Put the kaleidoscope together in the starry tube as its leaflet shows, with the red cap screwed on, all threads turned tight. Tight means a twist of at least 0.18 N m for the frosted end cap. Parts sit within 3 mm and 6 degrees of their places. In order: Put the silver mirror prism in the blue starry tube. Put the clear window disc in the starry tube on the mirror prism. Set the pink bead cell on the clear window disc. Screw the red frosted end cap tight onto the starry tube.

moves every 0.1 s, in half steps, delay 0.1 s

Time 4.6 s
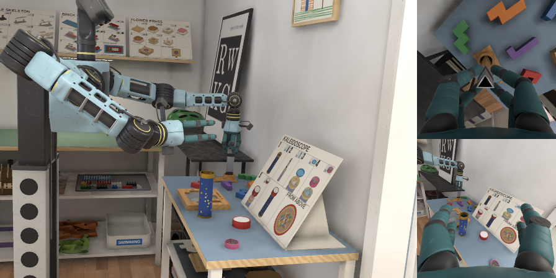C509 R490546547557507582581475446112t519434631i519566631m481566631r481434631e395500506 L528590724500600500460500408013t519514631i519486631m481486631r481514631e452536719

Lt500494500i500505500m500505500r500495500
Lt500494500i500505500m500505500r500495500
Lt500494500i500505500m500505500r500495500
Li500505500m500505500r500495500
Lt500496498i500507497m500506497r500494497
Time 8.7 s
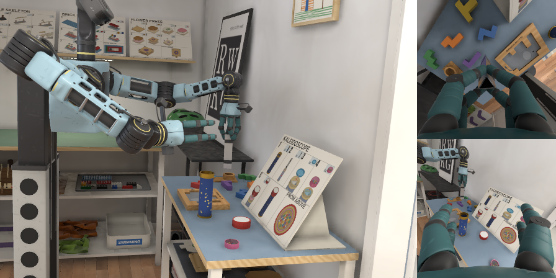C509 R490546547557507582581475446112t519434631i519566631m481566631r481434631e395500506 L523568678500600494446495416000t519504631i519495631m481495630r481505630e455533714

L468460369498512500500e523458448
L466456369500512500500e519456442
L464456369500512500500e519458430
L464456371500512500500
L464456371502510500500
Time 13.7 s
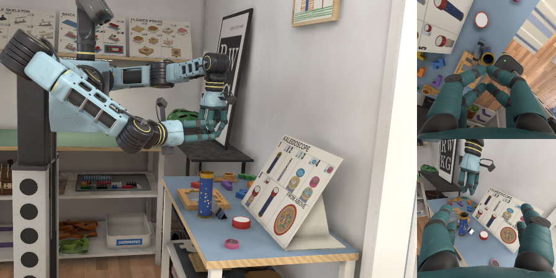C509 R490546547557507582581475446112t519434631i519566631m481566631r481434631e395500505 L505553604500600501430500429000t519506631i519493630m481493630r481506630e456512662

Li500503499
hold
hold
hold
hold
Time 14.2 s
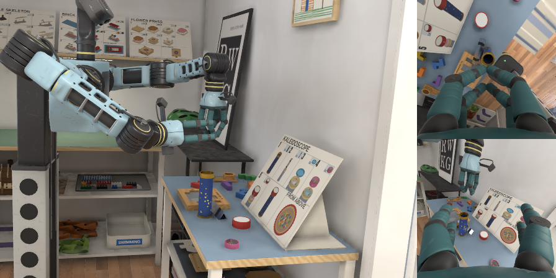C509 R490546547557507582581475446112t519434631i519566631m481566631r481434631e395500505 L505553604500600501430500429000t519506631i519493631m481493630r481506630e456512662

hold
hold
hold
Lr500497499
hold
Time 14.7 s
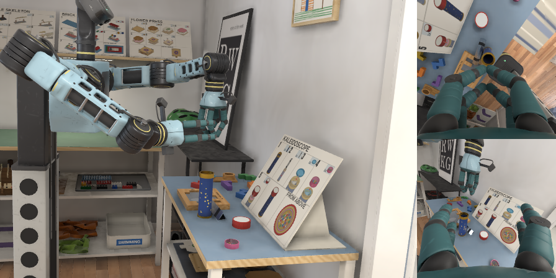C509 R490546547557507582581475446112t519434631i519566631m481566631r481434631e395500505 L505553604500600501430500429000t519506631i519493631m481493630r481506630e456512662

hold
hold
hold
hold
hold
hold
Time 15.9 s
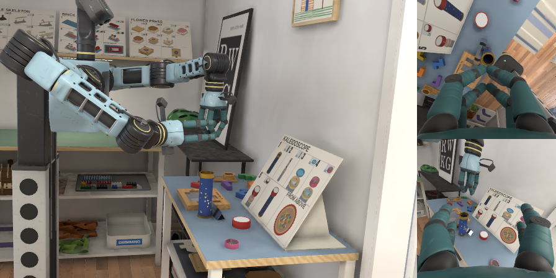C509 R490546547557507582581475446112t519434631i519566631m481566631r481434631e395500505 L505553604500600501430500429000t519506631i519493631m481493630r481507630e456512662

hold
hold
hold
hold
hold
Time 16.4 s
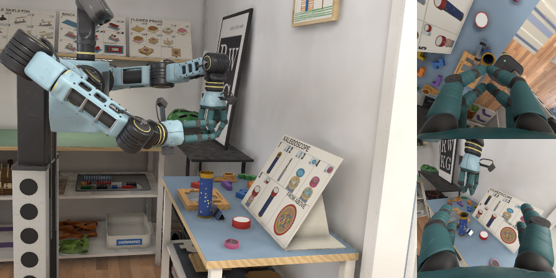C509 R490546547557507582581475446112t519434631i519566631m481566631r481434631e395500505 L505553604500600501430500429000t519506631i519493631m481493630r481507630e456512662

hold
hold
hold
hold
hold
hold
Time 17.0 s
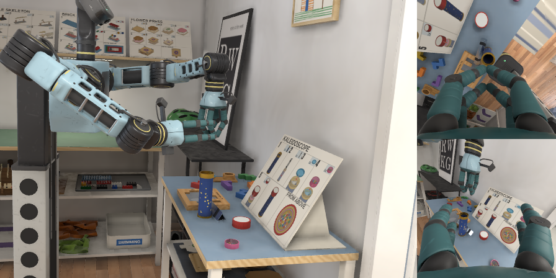C509 R490546547557507582581475446112t519434631i519566631m481566631r481434631e395500505 L505553604500600501430500429000t519506631i519493631m481493630r481507630e456512662

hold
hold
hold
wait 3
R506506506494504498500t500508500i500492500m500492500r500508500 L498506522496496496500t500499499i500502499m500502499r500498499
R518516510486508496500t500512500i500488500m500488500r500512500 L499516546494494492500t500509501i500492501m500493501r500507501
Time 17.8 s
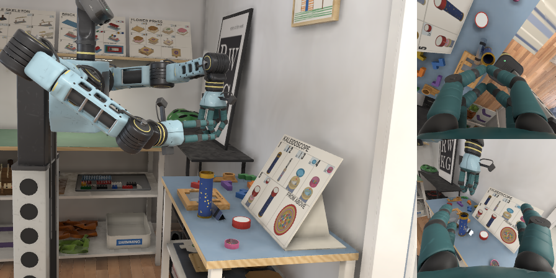C509 R490546547557507582581475446112t519434631i519566631m481566631r481434631e395500505 L505553604500600501430500429000t519506631i519493631m481493630r481507630e456512662

R534528519476514492500t500511500 L501532582490490486500t500523501i500478501m500478501r500522501
R546536525468518491500t500511499i500489499m500489499r500511499 L502544608486488482500t500527501i500471501m500471501r500529501
R554540531462522491500t500511500i500489500m500489500r500511500 L500552626482484480500t500522500i500476500m500476500r500524500
R555542535458524491500t500511500i500489500m500489500r500511500 L500554634482484478500t500512499i500486499
R553540537456526493500t500512500i500488500m500488500r500512500 L498554636482484478500i500495499
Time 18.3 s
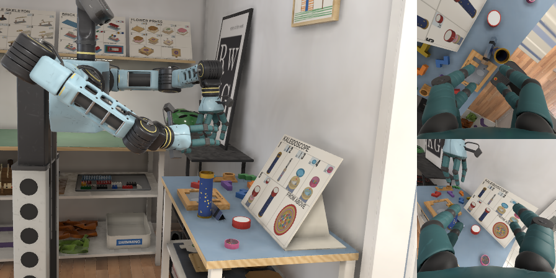C509 R498552551564517575574463444083t519451631i519550631m481550631r481450631e397502504 L506560620511599494435503424046t519532632i519469632m481470632r481530632e462518689

R553538539456526495500t500512500i500489500m500489500r500511500 L498554636484484478500t500501499m500498499r500502499
R551536543456526497500t500506500i500489500m500489500r500511500 L500554636484484478500
R551532547456524501500t500506499i500490499m500490499r500510499 L502554636484484476500t500499500
R549530553456524505500t500503500i500496500m500496500r500504500 L502554636484484476500i500501500m500501500r500499500
R547526557456524507500t500509499i500489498m500489498r500511498 L502554636484484476500
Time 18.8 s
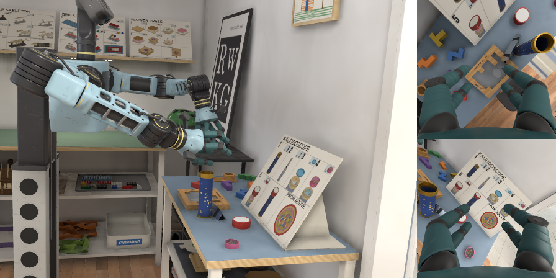C509 R510561559577534554562443447054t519465631i519535631m481535631r481465631e403510502 L506571647530594484445504417055t519536631i519464631m481464631r481536631e451527722

R543520561456522511500t500501500i500500501m500500501r500500501 L500552636484484476500
R539516565456522515500i500501500m500501500r500499500 L502552636484484476500
R531512573460518521500 L502550636486484476500
R523510576462518527500 L502550636486484474500
R513504578465514533500 L502550634486484474500
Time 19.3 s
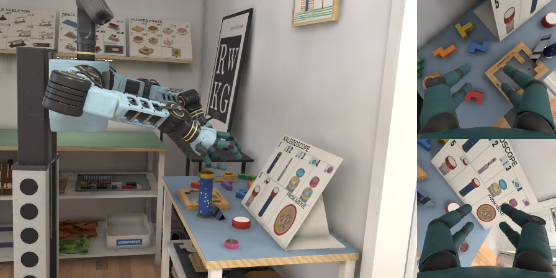C509 R520566571580553529561433458048t519468631i519532631m481532631r481468631e422521503 L507582676549585479456503410054t519535631i519465631m481465631r481535631e429533744

R503502580469512538500 L502552634486484474500
R491498580475506544500 L502552634486484474500
R481498578481504546500 L500554634488484472500
R471498572485500548500 L500558628488484472500
R465500565489498548500 L500560616488486474500
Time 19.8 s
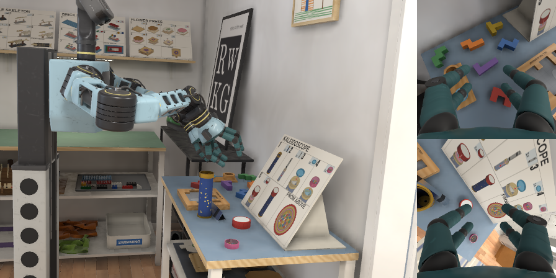C509 R520568587563577510575443466050t519467631i519533631m481533631r481467631e447530515 L508593704566571478467501406054t519535631i519465631m481465631r481535631e408532753

R459502557491496548500 L501556588490488478500
R457506551493494550500 L499550558494492484500
R455510545493494550500 L498532526
R455516539495492548500 L498516508
R457522533495492546500 L500502500
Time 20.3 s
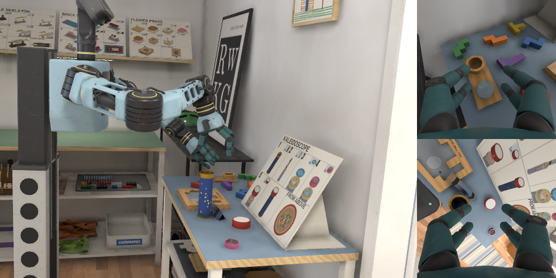C509 R511569599532595505591470472050t519467631i519533631m481533631r481467631e461531528 L508604722578560479474500403054t519535631i519465631m481465631r481535631e402534754

R462528527495492544500
R470530518493494536500
R482528510494496528500
R490518504
hold
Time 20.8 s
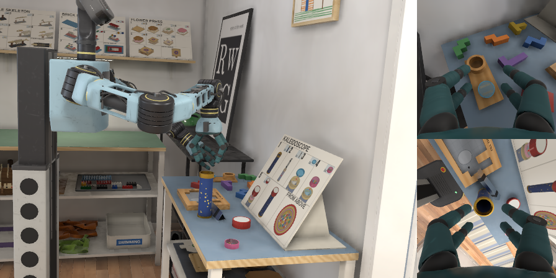C509 R504575604503600500597497477050t519467631i519533631m481533631r481467631e467533537 L509605722578559480475500403054t519535631i519465631m481465631r481535631e402535754

hold
hold
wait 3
L498498496
R498500496 L498498494
hold
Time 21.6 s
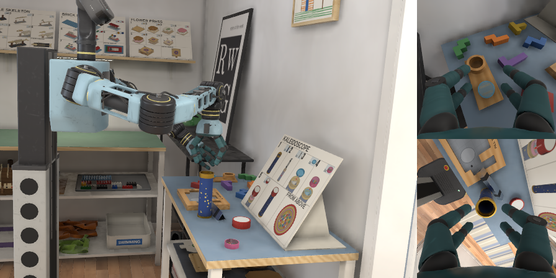C509 R503576604500600500597500478050t519467631i519533631m481533631r481467631e467533538 L509605722578559480475500403054t519535631i519465631m481465631r481535631e402535754

hold
hold
R496514498
R496530500
R496544500
R498548500
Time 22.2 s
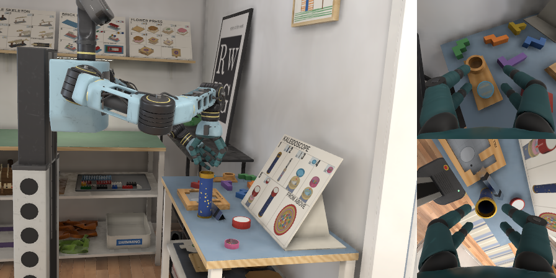C509 R503578604500600500597500478050t519467631i519533631m481533631r481467631e467534538 L509605722578559479475500403054t519535631i519465631m481465631r481535631e402535754

R498544498
R498536498
R498522498
hold
hold
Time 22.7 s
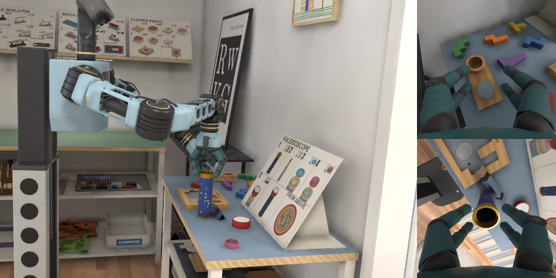C509 R503587604500600500597500478050t519467631i519533631m481533631r481467631e466537538 L509605722578559479475500403054t519535631i519465631m481465631r481535631e402535754

Rt500506500i500494500m500494500r500506500
Rt500502500i500496500m500496500r500504500
Rt500510498i500484497m500484497r500516497
Rt500504500i500495500m500495500r500505500
Ri500496500m500496500r500504500
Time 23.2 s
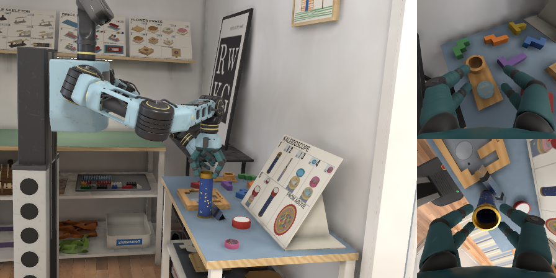C509 R503587604500600500597500478040t519471630i519528631m481528631r481472631e466538537 L509605722578559480475500403054t519535631i519465631m481465631r481535631e402535754

Ri500498500m500498500r500503500
Rt500510497i500483495m500483495r500518495
Rt500519493i500470487m500470487r500530487
R496500498t500523491i500466483m500466483r500535483
R492498496t500520492i500469485m500468485r500533484
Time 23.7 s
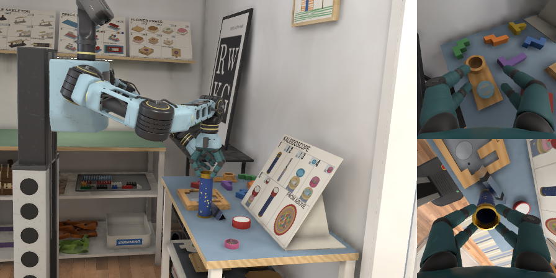C509 R503587604500600500597500478028t519477629i519522630m481522630r481477630e466538537 L509605722578559479475500403054t519535631i519465631m481465631r481535631e402535754

R488496492t500518494i500471487m500471487r500531486
R488492484t499517494i500472487r500529487
R488488476t499516495i500472488m500473488
R492488472i500473489r500528488
R496488472t499515495m500474489
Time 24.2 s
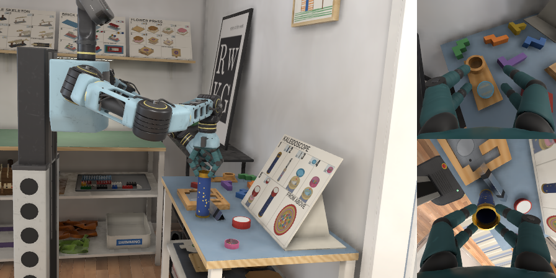C509 R501586602500600500597500478028t519477629i519521630m481521630r481478630e464537535 L509605722578559479475500403054t519535631i519465631m481465631r481535631e402535754

R498492478
R498494488500500502500
hold
Ri500474489r500527488
Rm500475489
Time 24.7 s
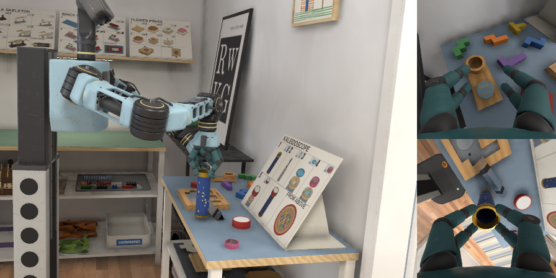C509 R501585599500600500597500478028t519477629i519521630m481522630r481478630e463536532 L509605722578559480475500403054t519535631i519465631m481465631r481535631e402535754

hold
Ri500475489
R498498498500498500500
R498498488500494500500
R498498476500486500500
R501498458500476498500
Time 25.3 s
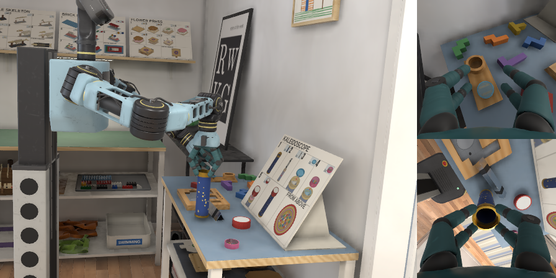C509 R501585598499600500598501480028t519477629i519521630m481522630r481478630e463536532 L509605722578559479475500403054t519535631i519465631m481465631r481535631e402535754

R501498442502468498500
R501498428500462498500
R501498424500458500500
R501500426500458500500
R501502432500462500500
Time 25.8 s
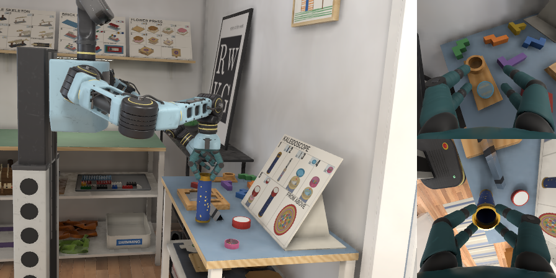C509 R502585585500600500600500505028t519477629i519521630m481522630r481478630e457535524 L509605721578559479475500403054t519535631i519465631m481465631r481535631e402535754

R501508450500472500500
R499516468498482500500
R498516484
hold
hold
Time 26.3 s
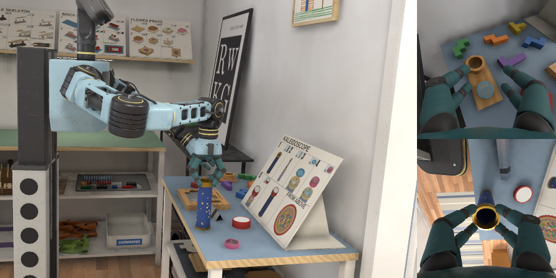C509 R502587577500600500598500521028t519477629i519521630m481522630r481478630e452533519 L509605721578559480475500403054t519535631i519465631m481465631r481535631e402535754

hold
R498500500502500500500t500511497i500480492m500480493r500521492
R498498500t500504499i500493498m500493498r500507498
R498484500t500499500i500501500m500501500r500499500
R498468500t500497500i500503500m500503500r500497500
R498456500t500495500i500504500m500505500r500496500
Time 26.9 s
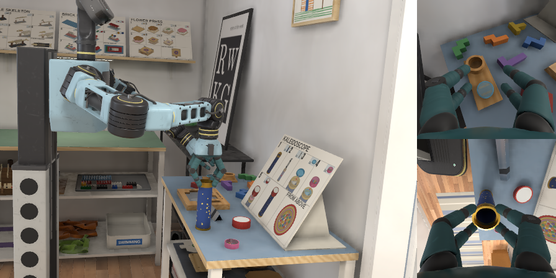C509 R502587577500600501598500521030t519476630i519523630m481523630r481476630e451533519 L509605721578559480475500403054t519535631i519465631m481465631r481535631e402535754

R498456500t500492500i500509500m500509500r500492500
R498468500t499492501i500509500r500492500
Rt499496502i500506501m500505501r500495501
Rt500499501
hold
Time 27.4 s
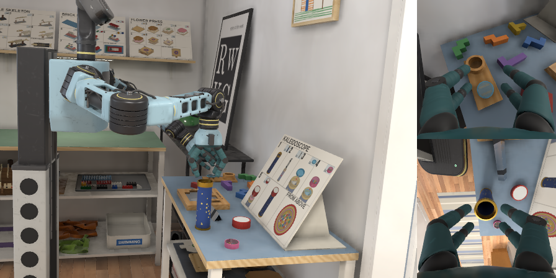C509 R502580577500600501598500521049t519467631i519532630m481532630r481468631e452532519 L509605721578559480475500403054t519535631i519465631m481465631r481535631e402535754

hold
hold
hold
hold
hold
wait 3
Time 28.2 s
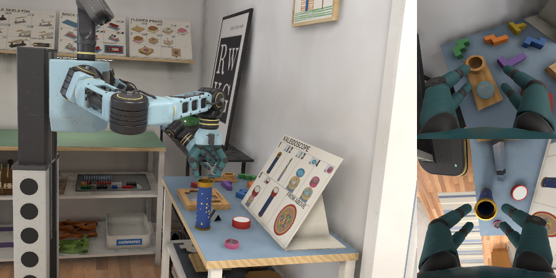C509 R502580577500600501598500521049t519468631i519533631m481532631r481467631e452532519 L509605721578559480475500403054t519535631i519465631m481465631r481535631e402535754

hold
hold
hold
hold
hold
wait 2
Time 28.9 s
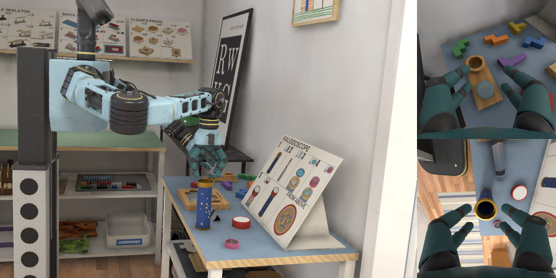C509 R502580577500600501598500521049t519468631i519533631m481532631r481467631e452532519 L509605721578559480475500403054t519535631i519465631m481465631r481535631e402535754

hold
hold
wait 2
R496494520i500499500e514494510
R495492544
R493490578500496498500
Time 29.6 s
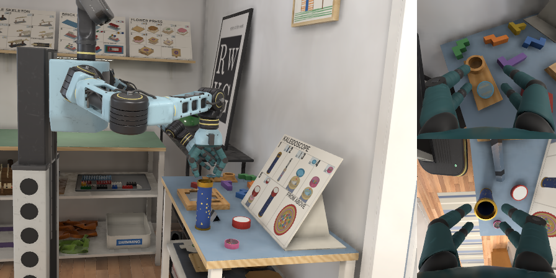C509 R502580577500600501598500521049t519468631i519533631m481532631r481467631e452531519 L509605721578559480475500403054t519535631i519465631m481465631r481535631e402535754

R492498600502492496500
R494518604508482494500
R499544592516474494500 L498500498
R503568570522470502500
R505584548524470510500
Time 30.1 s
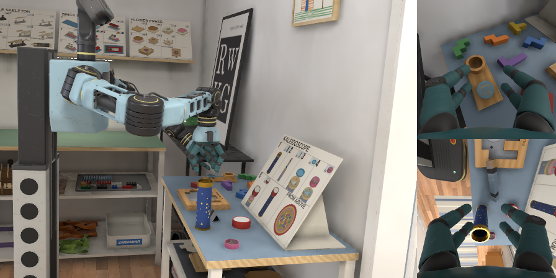C509 R501581596502600504596497529048t519468631i519532631m481532631r481467631e461534528 L509605722578559480475500403054t519535631i519465631m481465631r481535631e402535754

R506594528520476514500
R504598512512484512500
R502586502506492506500
R500570496
R498542496
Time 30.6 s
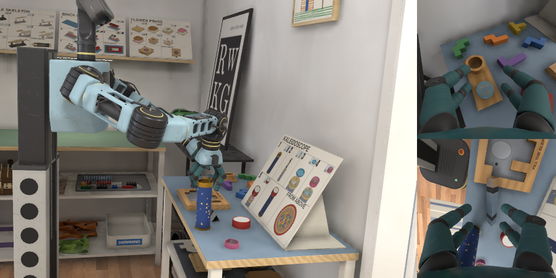C509 R502600603492599514590501544048t519468631i519532631m481532631r481467631e461542533 L509605721578559480475500403054t519535631i519465631m481465631r481535631e402535754

R498520496
hold
hold
R498500498
hold
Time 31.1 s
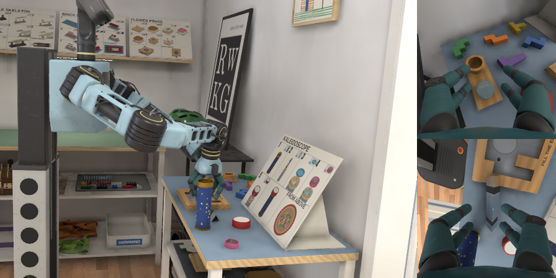C509 R502606603493599515590500544048t519468631i519532631m481532631r481467631e461544533 L509605721578559480475500403054t519535631i519465631m481465631r481535631e402535754

hold
hold
hold
hold
hold
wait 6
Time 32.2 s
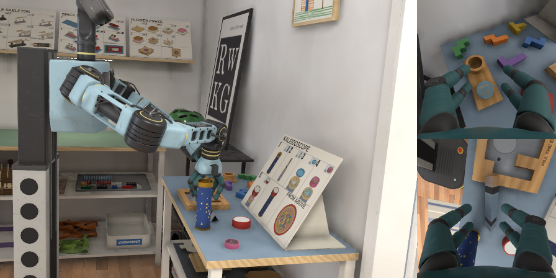C509 R502606603493599515590500544048t519468631i519532631m481532631r481467631e460544533 L509605721578559480475500403054t519535631i519465631m481465631r481535631e402535754

R498502500t500501500i500499500m500499500r500501500e504494502
R502514504t500502500i500496500m500497500r500504500
R504530506t500506499i500491498m500491498r500509498
R506546510t500501500i500498500m500498500r500502500
R504556510500502500500t500505500i500493499m500493499r500507499
R500552512t500500501i500501501m500501501r500499501
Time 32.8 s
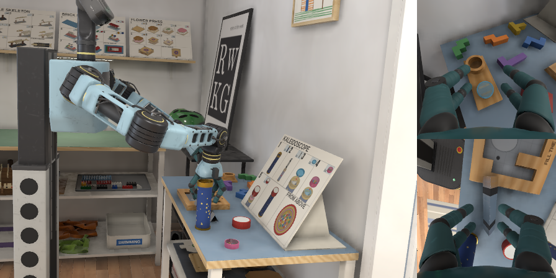C509 R503610604492599515590500544039t519471630i519527630m481527630r481473631e461545535 L509605721578559480475500403054t519535631i519465631m481465631r481535631e402535754

R498542508
R496526504
Ri500502500
Rr500499500
Rt500506500i500494500m500495500r500506500
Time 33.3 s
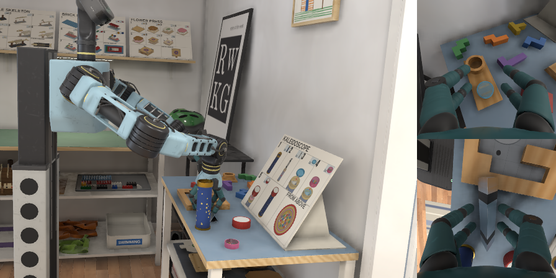C509 R503618606492599515590501543039t519472631i519527631m481527631r481472631e461549538 L509605721578559480475500403054t519535631i519465631m481465631r481535631e402535754

Ri500495500
Rt500506500i500495500m500495500
Rt500506500i500495500m500495500r500506500
Rt500506500i500495500m500495500r500506500
Rt500506500i500495500m500495500r500506500
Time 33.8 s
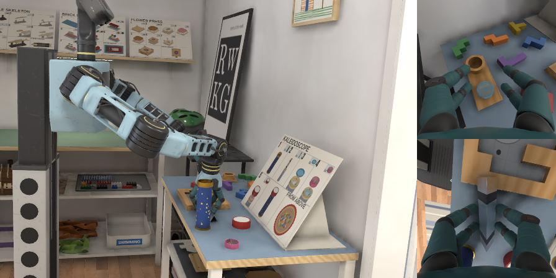C509 R503618606493599515590500543028t519479631i519522631m481522631r481478631e461549538 L509605721578559480475500403054t519535631i519465631m481465631r481535631e402535754

Rt500506500i500495500m500495500r500506500
Rt500501500i500499500m500494500r500501500
Rt500504498i500495498m500495498r500505498
Rt500506497i500490496m500491496r500509496
Rr500510496
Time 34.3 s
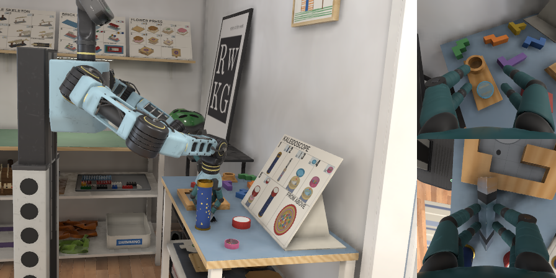C509 R503618606493599515590500543019t519484631i519519631m481518632r481483632e461549538 L509605721578559480475500403054t519535631i519465631m481465631r481535631e402535754

Rm500492497
hold
Ri500492498m500493498
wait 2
R494498498500514500500
R490496496500528500500
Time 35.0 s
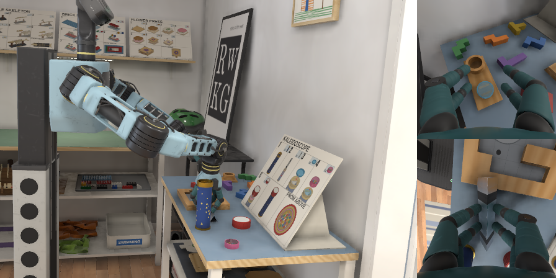C509 R503618606493599515590500543017t519485631i519518631m481517631r481484631e461549538 L509605721578559480475500403054t519535631i519465631m481465631r481535631e402535754

R486496494500540500500
R484498494500544500500
R484500494500546500500r500505499
R486500494500546500500
R486500494500546500500
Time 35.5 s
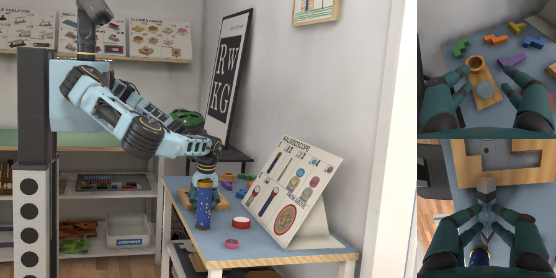C509 R501617605497599516599500515014t519485630i519516631m481517631r481486630e459549534 L509605721578559479475500403054t519535631i519465631m481465631r481535631e402535754

R484500496500544500500
R484500494500544500500e490498486
R484500496500544500500
R484500494500546500500
R484502496500546500500
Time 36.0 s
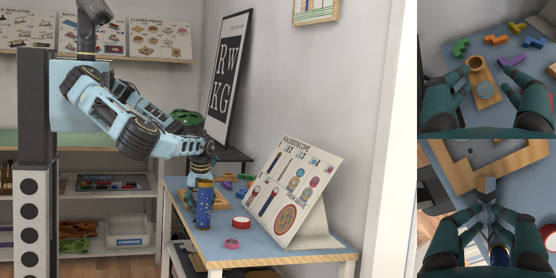C509 R498617604503599516598500482014t519486630i519516631m481516630r481486630e456549531 L509605721578559479475500403054t519535631i519465631m481465631r481535631e402535754

R484502496500544500500
R486502496500544500500
R486502494500544502500
R486502494498546502500
R486504496494546504500
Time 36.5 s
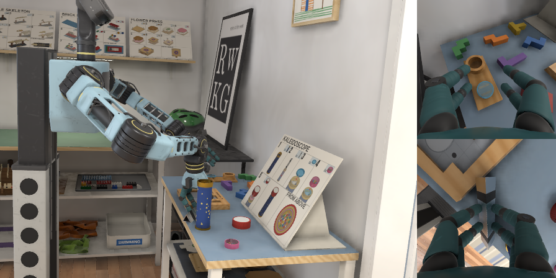C509 R495618603508599514587500451014t519486630i519516631m481516630r481486630e454551529 L509605721578559479475500403054t519535631i519465631m481465631r481535631e402535754

R486508498490544508500
R488510498488544512500t500504499i500495498m500494498r500506498
R488510498488544512500i500497499
R488512498488546514500
R488514496490544514500m500494498r500503499e512508522
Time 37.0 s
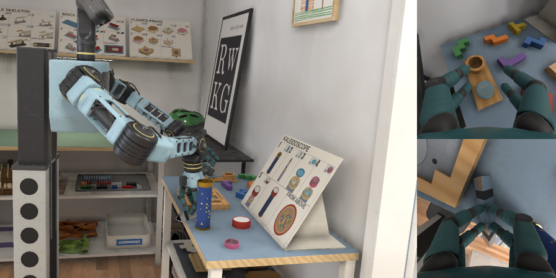C509 R493619602505600505567500426003t519490629i519509628m481513630r481490629e455553532 L509605721578559480475500403054t519535631i519465631m481465631r481535631e402535754

R492516496492530510500r500502499
R494516496496516506500t500501501m500495499r500501500
Rt500501500i500499500m500498500r500501500
Rt500499500i500501500m500501500r500499500
Rt500498500i500503500m500503500r500496500
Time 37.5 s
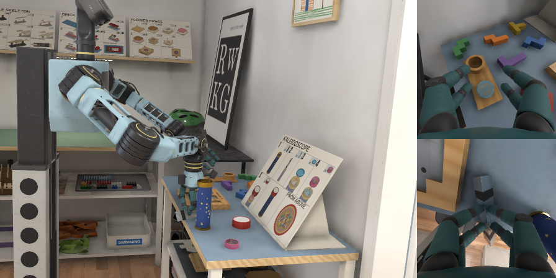C509 R492619602501600501554500416005t519488629i519509628m481515630r481491629e456554535 L509605721578559479475500403054t519535631i519465631m481465631r481535631e402535754

Rt500496500i500506500m500505500r500494500
Rt500490501i500512502m500509501r500486501
Rt500489502i500514503m500510501r500486502
Rt500489502i500512503m500510501r500490502
Rt500495501i500505501m500503500r500496501
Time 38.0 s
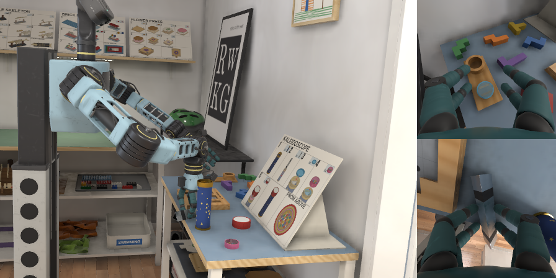C509 R492621602500600500553500415028t519477631i519522630m481525631r481478630e456554535 L509605721578559480475500403054t519535631i519465631m481465631r481535631e402535754

Rt499500500m500498500
R500496498t500502500i500499500
R500478498
R500458498t500501500
R498442500
